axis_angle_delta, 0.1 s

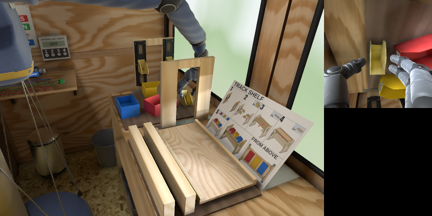R 952 -81 86, -9 28 -96, -98 15 14, 64, tips 0 -44 177, 15 43 178, -15 42 178. Base. Camera 172 -1077 661, 45 75 -48, 86 -51 0

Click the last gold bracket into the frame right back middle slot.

position: 0.0 0.0 -2.0; rotation: -0.20 -0.81 -0.56 0.4; gripper: 5.7; thumb: 0.0 0.5 0.0; index: 0.0 -0.4 0.0; middle: 0.0 -0.5 0.0
base: 0.0 0.0 0.0
